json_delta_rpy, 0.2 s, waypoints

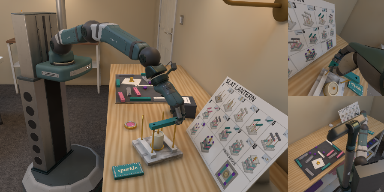R 799 -317 161, 18 22 -96, 69 -72 -3, 18, tips 16 30 124, 21 62 125, 4 63 124. Base. Camera 914 -1039 545, -30 87 -39, 94 34 5

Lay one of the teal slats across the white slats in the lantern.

{"arm": {"position": {"x": 0.1, "y": 0.0, "z": -4.8}, "rotation": {"roll": 0.1, "pitch": 0.0, "yaw": 0.0}, "grip": 0.03, "thumb": {"thumb_x": 1.9, "thumb_y": 7.2, "thumb_z": -2.1}, "index": {"index_x": -0.6, "index_y": -5.6, "index_z": -1.9}, "middle": {"middle_x": 0.0, "middle_y": -1.5, "middle_z": -0.5}}, "base": {"forward": -0.1, "left": 0.0, "turn_left": 0.0}}
